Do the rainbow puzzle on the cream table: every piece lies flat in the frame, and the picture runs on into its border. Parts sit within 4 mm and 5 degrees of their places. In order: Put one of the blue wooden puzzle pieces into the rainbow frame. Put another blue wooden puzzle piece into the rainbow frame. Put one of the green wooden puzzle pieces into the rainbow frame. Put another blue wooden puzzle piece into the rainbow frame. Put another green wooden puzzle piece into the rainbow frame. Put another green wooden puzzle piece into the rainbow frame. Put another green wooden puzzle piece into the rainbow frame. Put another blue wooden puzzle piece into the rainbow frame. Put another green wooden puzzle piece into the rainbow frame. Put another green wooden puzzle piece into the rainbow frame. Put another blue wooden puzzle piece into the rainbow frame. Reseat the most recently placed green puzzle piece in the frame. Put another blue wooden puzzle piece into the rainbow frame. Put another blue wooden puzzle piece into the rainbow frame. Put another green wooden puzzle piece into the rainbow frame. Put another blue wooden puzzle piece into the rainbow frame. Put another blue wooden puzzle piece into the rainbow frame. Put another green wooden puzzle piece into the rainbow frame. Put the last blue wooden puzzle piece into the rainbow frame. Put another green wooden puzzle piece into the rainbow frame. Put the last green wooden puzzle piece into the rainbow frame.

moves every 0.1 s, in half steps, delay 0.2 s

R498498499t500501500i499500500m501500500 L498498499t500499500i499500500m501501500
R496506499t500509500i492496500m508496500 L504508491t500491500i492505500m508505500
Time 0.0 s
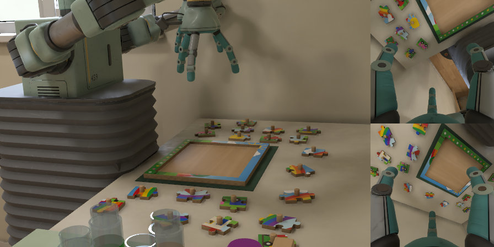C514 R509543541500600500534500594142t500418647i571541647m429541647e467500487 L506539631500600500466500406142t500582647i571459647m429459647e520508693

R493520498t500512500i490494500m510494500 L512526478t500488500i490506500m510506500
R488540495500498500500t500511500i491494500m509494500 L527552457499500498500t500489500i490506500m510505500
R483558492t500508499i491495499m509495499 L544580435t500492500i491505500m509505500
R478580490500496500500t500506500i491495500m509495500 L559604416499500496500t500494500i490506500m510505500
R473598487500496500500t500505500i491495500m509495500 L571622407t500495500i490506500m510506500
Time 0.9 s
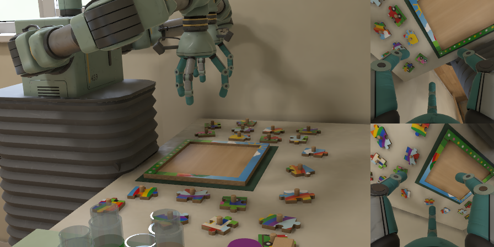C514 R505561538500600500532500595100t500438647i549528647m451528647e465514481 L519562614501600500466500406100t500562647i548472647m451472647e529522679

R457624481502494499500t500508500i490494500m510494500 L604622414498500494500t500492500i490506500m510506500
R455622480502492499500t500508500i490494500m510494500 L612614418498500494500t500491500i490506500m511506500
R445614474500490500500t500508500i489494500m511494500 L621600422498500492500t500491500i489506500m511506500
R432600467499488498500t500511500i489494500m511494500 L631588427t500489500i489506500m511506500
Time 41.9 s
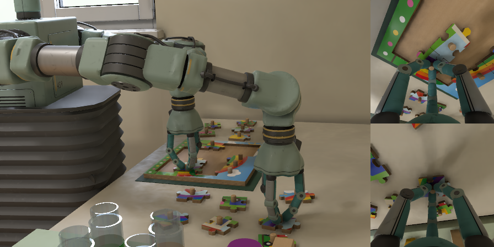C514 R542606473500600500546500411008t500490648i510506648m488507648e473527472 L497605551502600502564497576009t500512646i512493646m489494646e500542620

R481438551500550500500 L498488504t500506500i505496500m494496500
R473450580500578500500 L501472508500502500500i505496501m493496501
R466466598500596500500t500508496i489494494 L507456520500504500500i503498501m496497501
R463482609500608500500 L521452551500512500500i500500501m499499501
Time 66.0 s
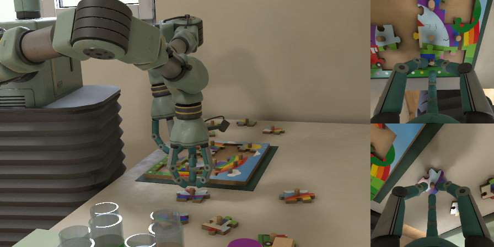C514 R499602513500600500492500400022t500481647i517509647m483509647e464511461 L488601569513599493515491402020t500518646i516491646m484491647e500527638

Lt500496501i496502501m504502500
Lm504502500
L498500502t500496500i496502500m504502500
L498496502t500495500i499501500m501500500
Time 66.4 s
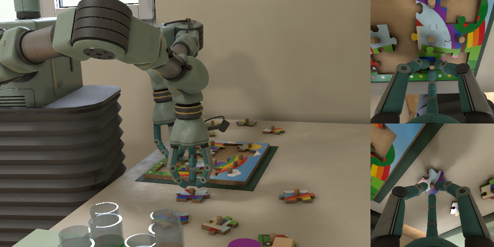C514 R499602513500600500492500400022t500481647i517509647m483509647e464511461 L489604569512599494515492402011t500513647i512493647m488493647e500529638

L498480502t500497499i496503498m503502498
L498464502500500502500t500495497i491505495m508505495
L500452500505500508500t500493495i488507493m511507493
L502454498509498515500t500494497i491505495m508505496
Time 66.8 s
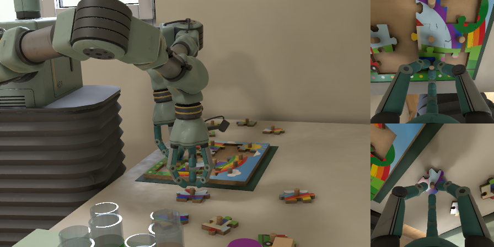C514 R499602513500600500492500400022t500481647i517509647m483509647e464511461 L489602569512599494515492402008t500512647i511494647m490494647e500528638

L502476498511498521500m508504496
L502498498509498521500
L500508500
L500508500
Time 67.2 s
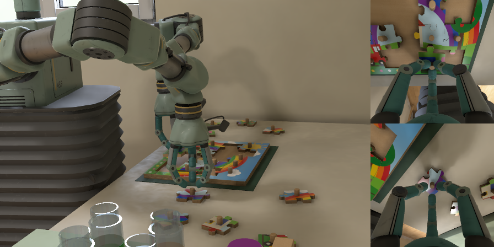C514 R499602513500600500492500400022t500481647i517509647m483509647e464511461 L489597569504600499517498401007t500511647i510494647m490494646e500524637

hold
hold
hold
R498512500 L496506502496498492500
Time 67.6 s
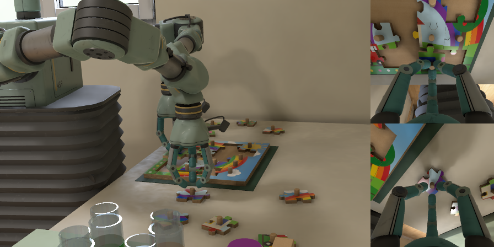C514 R499602513500600500492500400022t500481647i517509647m483509647e464511461 L489599569500600499517499401007t500511647i510494647m490494646e501525637

R496528500t500504500i495498500m504498500 L496514504491496487500
R496532502t500505500i495497500 L494520504491496487500
R496524502t500505500i495497500m505498500 L496520504
Rt500505500i494497499m505498500 L498520502
Rt500505500i494497499m505497500 L498518502
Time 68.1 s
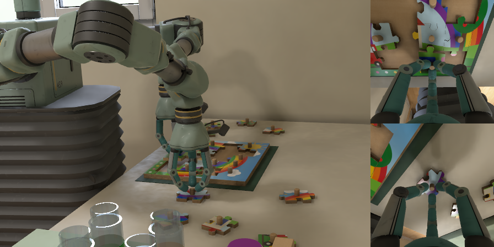C514 R499606513500600500492500400014t500485647i513507647m486508647e464514461 L489601569505600496518495402007t500511647i510494647m490494646e500527638

Rt500505500m505497500 L498516502
Rt500503499i496498498m504498498 L496514500
Rt500505496i492495495m508495494 L496510500
Rt500509494i488493492m512493492
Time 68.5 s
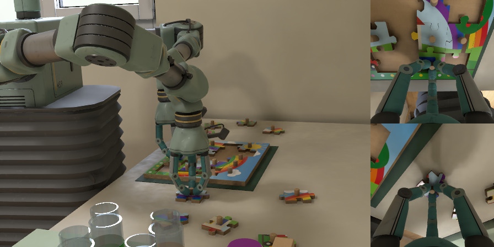C514 R499607513500600500492500400008t500488648i510506648m489507648e465514461 L489604569506600495518494402007t500511647i510494647m490494646e500530638

Ri489493493 L498502502
Rt500508496i490494494m511494494
Lt500493496i490505494m509504495
Lt500492496i489506494m510505495
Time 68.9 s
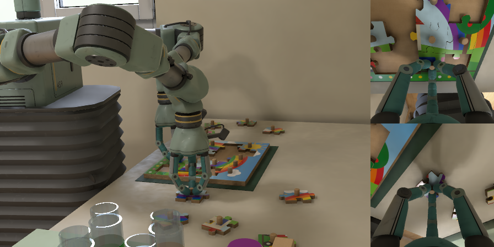C514 R499607513500600500492500400007t500489646i509505646m489506647e465514461 L489605569507600495518494402007t500511647i510494647m490495646e500530638

Lt500491495i488506493
hold
Lt500494497i491504495m508504496
L496502502t500498499i497502499m503501499
L496504502t500501500i501500500m499500500
Lt500502500i502499500m498499500
R498496502 L498500502t500503500i503498500m497498500
R498486502 L498496502t500504500i504497500m496497500
R498474502 L498488502t500505500i505496500m493496501
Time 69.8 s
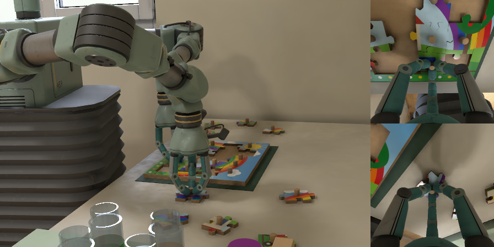C514 R499607513500600500492500400007t500489646i509505646m489506647e465514461 L489605569506600495518494402011t500514647i512494646m489494646e500530638

R501460508500494500500 L502472506i505496500m493496501
R503454516500488500500 L511458513i503498500m496498501
R510452535500474500500 L536452538500500498500i501500500m499499500
R518456557500460500500 L566456566m501500500
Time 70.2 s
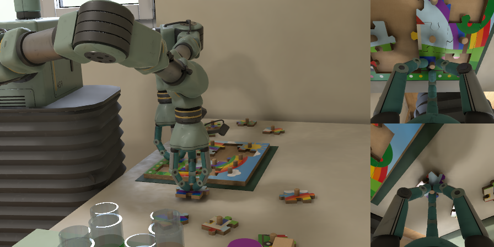C514 R499603514500600500494500400007t500489646i509505646m489506647e464512461 L489603569506600496518494402023t500519647i517490646m483490646e500528639

R525466577498446500500 L594470594i499501500
R528476588498436500500 L611482611502500498500
R530484596500430500500 L620490621
R530490598500428500500 L624494622
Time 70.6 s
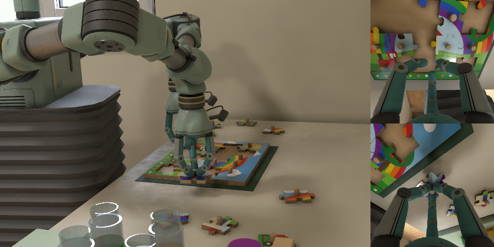C514 R503597525500600500522500402007t500489646i509505646m489506647e469508469 L503598583507600496518495402022t500519647i516491646m483490646e498523652

R530496598500428500500 L624496624
R530498596500428500500 L624498624502500498500
R532498596502428500500 L624496624
R532498596502428500500 L624496624504500498500
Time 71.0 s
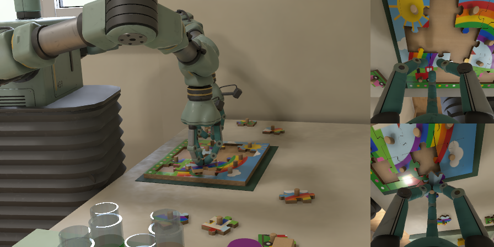C514 R508596540500600499556500417007t500489646i509505646m489506647e476507483 L522597601507600496518495402022t500519647i516491646m483490646e492522666

R532498596502426498500 L624496622
R530498596502426498500 L624496622
R530500596500428498500 L624498622502500498500
R530500594500430500500 L624498622504500498500
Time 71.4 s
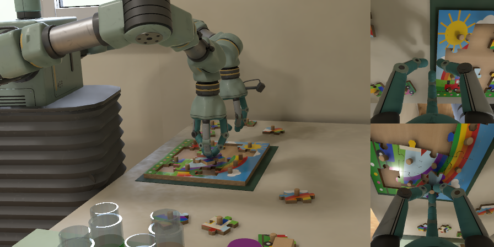C514 R513596552500600500581500441007t500489646i509505646m489506647e481509496 L539597618508600498518496402022t500519647i516491646m483490646e490522671

R528504586500436500500 L622504618
R525504575502442500500 L615508613504500496500
R518508561502452498500 L596518596
R513510547502462498500 L573524574
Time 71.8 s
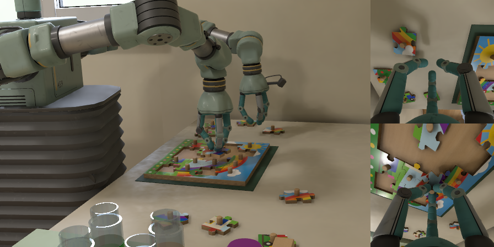C514 R518597567500600500597500475007t500489646i509505646m489506647e485511510 L561599638508600499519497402022t500519647i516491646m483490646e491524668

R508508530500476498500 L543520545
L521512523
hold
hold
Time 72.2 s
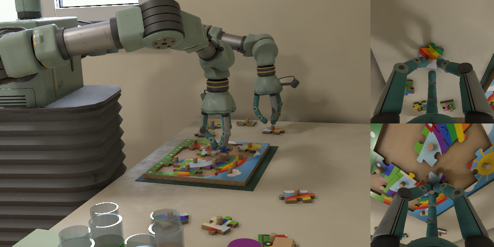C514 R520599572500600500599500488007t500489646i509505646m489506647e485513516 L568602646509600499518497402022t500519647i516491646m483490646e494529661

hold
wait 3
Rm512494493
R496498496 L494494496
hold
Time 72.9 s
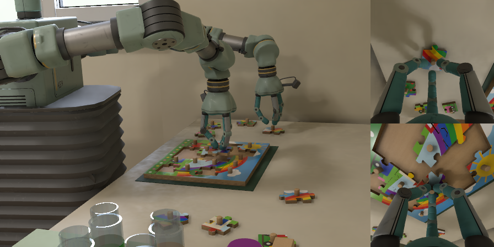C514 R520599572500600500599500488007t500489646i509505646m489506646e485513516 L569602646509600499518498402022t500519647i516491646m483490646e495529661

hold
hold
hold
R498508498502498500500 L496512498
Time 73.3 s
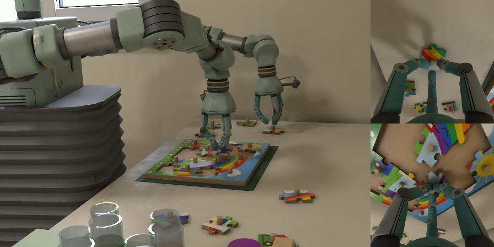C514 R520599572500600500599500488006t500489646i509505646m490506646e485513516 L568602646509600499518498402022t500519647i516491646m483490646e494529661

R496520498504498498500 L498526498t500496500i497502500m503502500
R496528498 L498530496t500495500i496502500m504502500
R496528498 L498522498t500495500m504502500
R498522498 L496510498t500495500i496502500m504503500
R498516498t500506497i492496496m509495495 Lt500495500i496502500m504503500
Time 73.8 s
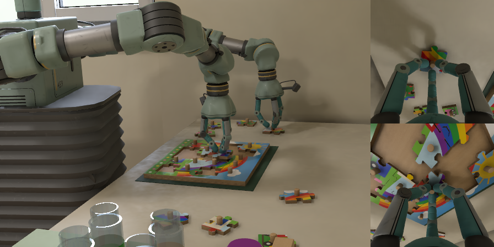C514 R520603572501600502599499489006t500489646i509505646m490506646e486516515 L569606646509600499518498402013t500514647i513492646m487492647e495532660

R498510498t500502499i497499499m503498499 Lt500495500i496502500m504503500
R498506498t500499500i501500500m499500500 L496496498t500499499i499501499m501501499
Rt500498500i502501500m498501500 L496488498t500496498i495503497m506503497
Rt500497500i503501500m497502500 L496476498t500493496i491506494m510505494
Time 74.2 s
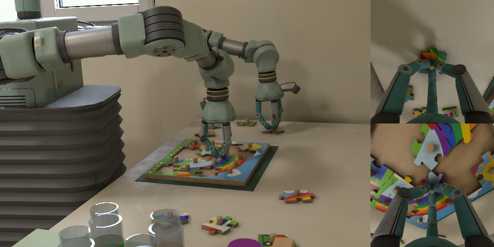C514 R520605572501600502599499489009t500488647i510506647m489507647e486517515 L569606646509600499518498402009t500511647i511493647m489493647e495532660

R496496498t500496500i504502500m497502500 L492462495500504500500t500491495i489506493m511506493
R496488498t500495500i505503500m495503500 L485452487500510500500i490506494
R496472492500504500500m495503500 L474452472500524500500m510506494
R497456478500510500500m498501500 L461456456500538500500t500493496
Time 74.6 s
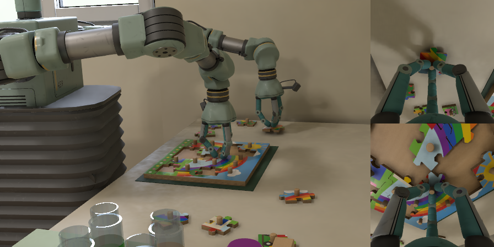C514 R520605572501600501599499489017t500483647i514507647m485508647e486517515 L568603645509600499517498401007t500510646i510494646m490494646e494529661

R494452442500528500500 L448466441500552500500
R492456402502546500500 L440474432500560500500
R487470363502564500500 L435482424500566500500
R486482339502576502500 L433488420500568500500
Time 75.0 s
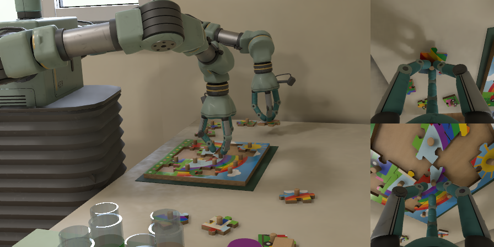C514 R519598564502600502597499475022t500481646i516509647m483510647e485513509 L561597637509600497490498401007t500510646i510494646m490494646e492524666

R483492325500582502500 L433492420500570500500
R483496323500586502500 L431496422500570500500
R483496321500586502500 L431496422500570500500
R483498321500586502500e436496374 L431498422500570500500
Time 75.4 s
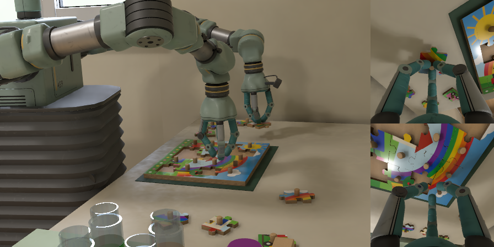C514 R518597541502600502581500442022t500481646i516509647m483510647e479510488 L553596626508600494459498409007t500510646i510494646m490494646e491522669

R485498321500586502500 L433498420500570502500
R483498321498586502500 L433498420500570502500
R485498321498586502500 L435500422500568502500
R483500321498586502500 L435500426498568500500
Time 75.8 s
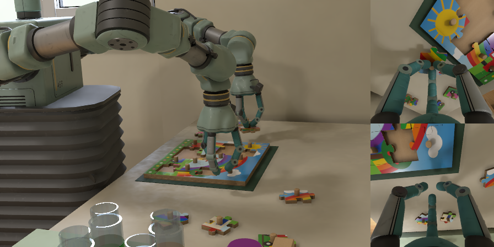C514 R516597514501600501548501412022t500481646i516509647m483510647e469509468 L543596614505600492429498429007t500510646i510494646m490494646e491520668

R485504325498584502500 L442502432498562500500
R485510333500580502500 L446504441498554500500
R487520359500568502500e448542441 L457506451500544500500
R489528390498552500500 L466510462500534500500
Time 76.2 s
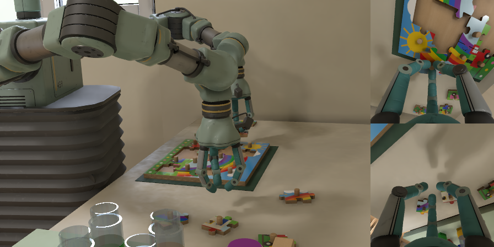C514 R514598485500600501500501400022t500481646i516509647m483510647e457511454 L533597602502600491409498459007t500510646i510494646m490494646e493520665

R492524432498532500500 L478508475500522500500
hold
R497502488
L496498500
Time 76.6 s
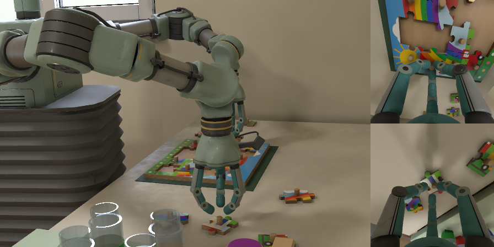C514 R513602474500600500482500402022t500481646i516509647m483510647e452516449 L530598598501600491404498471007t500510646i510494646m490494646e494520662

hold
hold
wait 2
R498498504 L498498504
hold
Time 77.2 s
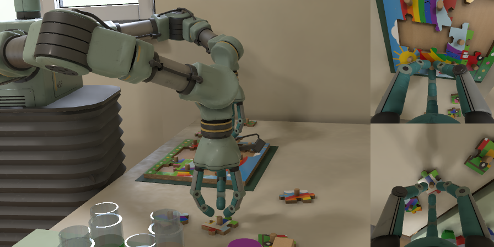C514 R513602473500600500482500402022t500481646i516509647m483510647e451516448 L529598598500600491404498471007t500510646i510494646m490494646e494520662

hold
hold
hold
R496512502 L498508502496502500500
R496526502t500504500i496498500m504498500 L498516502494502500500
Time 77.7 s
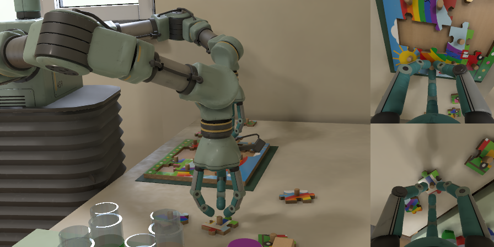C514 R513602473500600500482500402022t500481646i516509647m483510647e452516448 L529599598500600491404498471007t500510646i510494646m490494646e494520662

R496530502t500505500i495498500 L498522502
R498522502t500505500i495497500m504497500 L498522502
Rt500505500i495497500m505497500 L498520500498500500500
Rt500505500i495497500 L498518502
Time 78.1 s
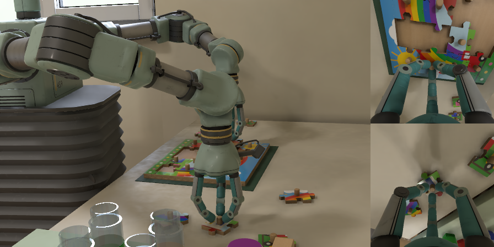C514 R512606474500600500482500402012t500486647i512507647m487507647e452518449 L529602598500599488404497472007t500510646i510494646m490494646e493523663

Rt500505500i495497500m505497500 L498516502
R498496502t500502498i495498497m504498497 L498512502t500494497i492504496m507505496
R498482500t500505497i491495494m508495495 L498510502t500498499i497501499m503502499
R498466506500498500500t500508495i488493491m512493492 Lt500501500i501500500m499500500
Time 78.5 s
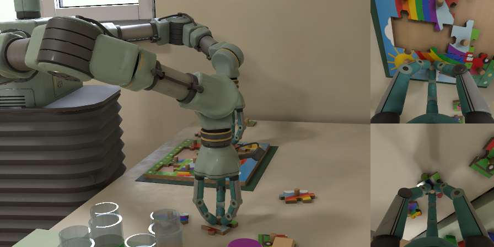C514 R512606474500600500482500402008t500488647i510506648m489506648e452518449 L529604599500599488404496472007t500510646i510494646m490494646e494525663

R496448528500486500500i489493493 Lt500502500i502499500m498499500
R494440559500472500500i490494494m511495494 Lt500503500i503498500m497498500
R494448597500452500500 L498498502t500504500i503498500m496497500
R492462625500438500500 L498490502t500505500i504497500m495497501
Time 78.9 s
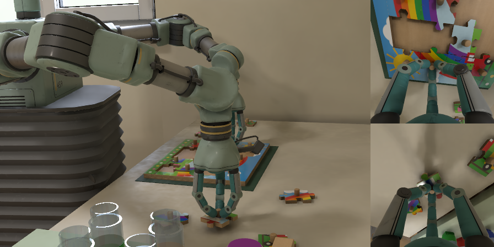C514 R512600478500600500489500401007t500489646i509505646m489506646e452515449 L529605599500599488404496472012t500514646i513493646m488493646e494525663

R491476643500426500500 L500474506500498500500t500504500i502498500m494496501
R490488653500422500500 L503460516500496500500i502499500m495497501
R490492655500420500500 L511452547500484502500m499499500
R488496655500420500500 L521456583502472502500t500501500
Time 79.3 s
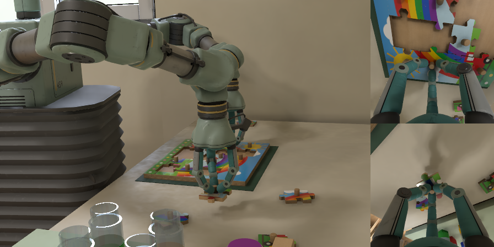C514 R511596496500600500521500402007t500489646i509505646m489506646e459511456 L530603599500599488404496471022t500518646i516491646m483490646e493524664

R488498655500420500500 L532468618504460504500m501501500
R488498657500420500500 L539480642504452504500
R488498657500420502500 L542490656506448506500
R490498655502420500500 L542494662506446504500
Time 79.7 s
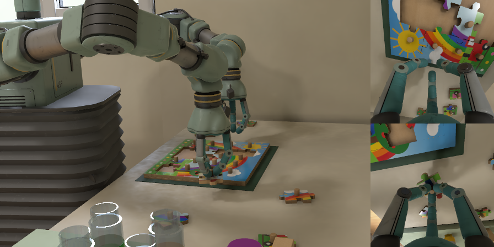C514 R510596522500600500563500423007t500489646i509505646m489506646e469510469 L535598617500599489412495452022t500519646i516491646m483490646e489521672

R490498655502420500500 L542494662508446503500
R490498653502420500500 L542496662508446503500
R490498653500420500500 L542496662508444503500
R488498651500422500500 L544498662508444503500
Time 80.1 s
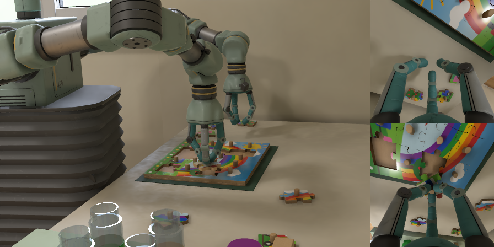C514 R509596543500600500587500451007t500489646i509505646m489506646e478509486 L541597638500600493427495432022t500519646i516491646m483490646e483521681

R489502647500424500500 L542504658510446501500
R489504639502428500500 L540512650510450501500
R491510617502438500500 L532520624510458501500
R492512591502452500500 L524524595508468501500
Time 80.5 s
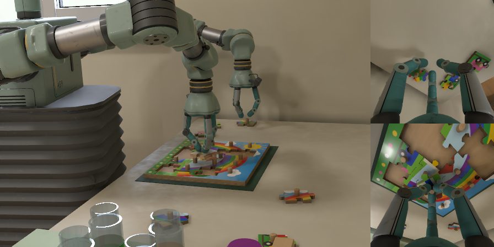C514 R508597565500600499599500489007t500489646i509505646m489506646e484510505 L548598663500600497449497414022t500519646i516491646m483491646e481522684

R494510559502470500500 L514520557506480500500
hold
hold
hold
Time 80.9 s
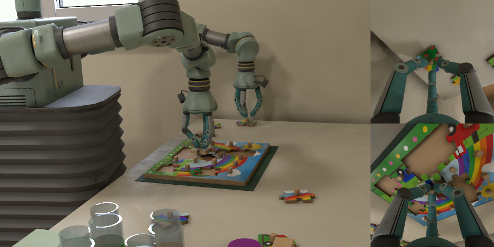C514 R507599577499600500599501510007t500489646i509505646m489506646e485512516 L551602675500600500462500408022t500519646i516491646m483491646e482525682

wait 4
R498498496 L498496496
R498498494
hold
L496496496
